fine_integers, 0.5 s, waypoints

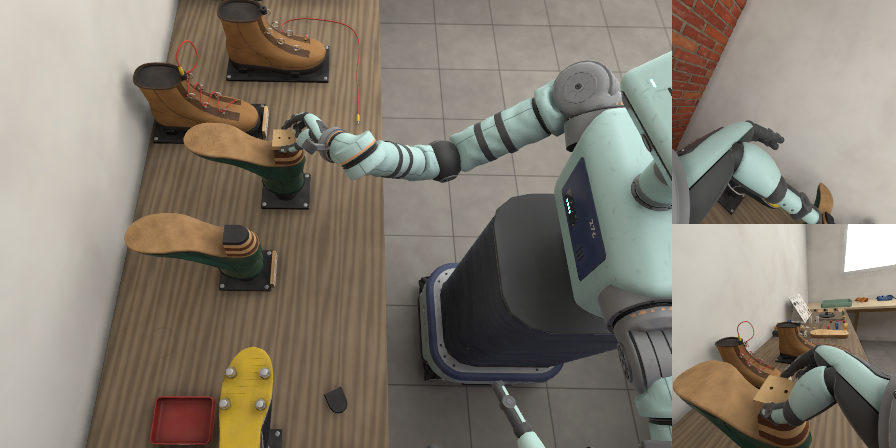R 652 -197 245, 79 -1 -62, 1 -100 2, 23, tips 13 16 105, 12 67 106, 6 37 54. L 398 332 509, 63 -75 -18, -76 -65 2, 81, tips 13 10 103, 18 -89 104, 3 -89 105. Camera 542 336 1052, 0 -39 -92, -100 -1 0
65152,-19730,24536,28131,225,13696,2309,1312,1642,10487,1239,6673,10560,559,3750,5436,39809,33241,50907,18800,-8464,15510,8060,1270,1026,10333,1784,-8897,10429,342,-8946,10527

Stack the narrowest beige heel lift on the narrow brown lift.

65146,-19708,23742,28141,235,13709,809,1333,2191,10435,1283,6170,10516,559,3755,5521,39797,33237,50905,18807,-8472,15510,8060,1268,1025,10334,1784,-8896,10429,342,-8945,10527
